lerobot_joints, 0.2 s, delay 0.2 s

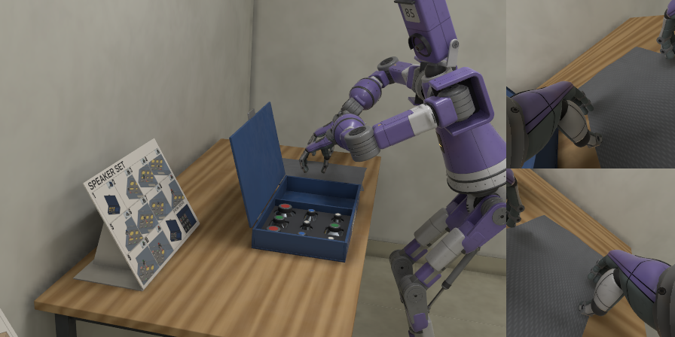R joints 119 81 -124 129 26 -55 86, 424 -311 53, 0 0 -100, 98 -19 0, 48, tips 15 16 124, 21 78 125, 4 78 125, -12 79 122. L joints 91 10 -90 103 27 -85 82, 464 -104 53, 0 0 -100, -98 19 0, 48, tips 15 -15 124, 21 -78 125, 4 -78 125, -12 -79 122. Torso joints 411. Base. Camera 648 2037 771, 2 -95 -32, -100 -4 4
{"right_j1.pos": 118.9, "right_j2.pos": 80.7, "right_j3.pos": -123.8, "right_j4.pos": 129.4, "right_j5.pos": 26.4, "right_j6.pos": -55.3, "right_j7.pos": 85.8, "right_grip.pos": 50, "right_thumb_x.pos": 15.2, "right_thumb_y.pos": 15.5, "right_thumb_z.pos": 124.1, "right_index_x.pos": 20.7, "right_index_y.pos": 78.2, "right_index_z.pos": 125.3, "right_middle_x.pos": 4.1, "right_middle_y.pos": 78.1, "right_middle_z.pos": 125.1, "right_ring_x.pos": -12.2, "right_ring_y.pos": 78.9, "right_ring_z.pos": 121.8, "left_j1.pos": 91.4, "left_j2.pos": 10.4, "left_j3.pos": -89.8, "left_j4.pos": 102.8, "left_j5.pos": 27.1, "left_j6.pos": -85.4, "left_j7.pos": 82.2, "left_grip.pos": 50, "left_thumb_x.pos": 14.8, "left_thumb_y.pos": -15.3, "left_thumb_z.pos": 124.4, "left_index_x.pos": 20.8, "left_index_y.pos": -78.0, "left_index_z.pos": 125.5, "left_middle_x.pos": 4.3, "left_middle_y.pos": -78.3, "left_middle_z.pos": 125.4, "left_ring_x.pos": -12.5, "left_ring_y.pos": -79.0, "left_ring_z.pos": 121.7, "t1.pos": 410.7, "forward.pos": 0.0, "left.pos": 0.0, "turn_left.pos": 0.0}

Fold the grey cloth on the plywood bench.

{"right_j1.pos": 116.8, "right_j2.pos": 79.8, "right_j3.pos": -124.2, "right_j4.pos": 128.0, "right_j5.pos": 23.8, "right_j6.pos": -54.1, "right_j7.pos": 87.9, "right_grip.pos": 50, "right_thumb_x.pos": 15.3, "right_thumb_y.pos": 15.2, "right_thumb_z.pos": 124.1, "right_index_x.pos": 20.7, "right_index_y.pos": 77.6, "right_index_z.pos": 125.5, "right_middle_x.pos": 4.2, "right_middle_y.pos": 79.0, "right_middle_z.pos": 125.4, "right_ring_x.pos": -12.2, "right_ring_y.pos": 78.7, "right_ring_z.pos": 121.7, "left_j1.pos": 90.1, "left_j2.pos": 10.3, "left_j3.pos": -90.6, "left_j4.pos": 101.5, "left_j5.pos": 25.7, "left_j6.pos": -83.9, "left_j7.pos": 82.3, "left_grip.pos": 50, "left_thumb_x.pos": 14.9, "left_thumb_y.pos": -14.8, "left_thumb_z.pos": 124.4, "left_index_x.pos": 20.8, "left_index_y.pos": -78.2, "left_index_z.pos": 125.5, "left_middle_x.pos": 4.3, "left_middle_y.pos": -78.1, "left_middle_z.pos": 125.4, "left_ring_x.pos": -12.5, "left_ring_y.pos": -78.8, "left_ring_z.pos": 121.7, "t1.pos": 410.7, "forward.pos": 0.2, "left.pos": 0.1, "turn_left.pos": 0.0}
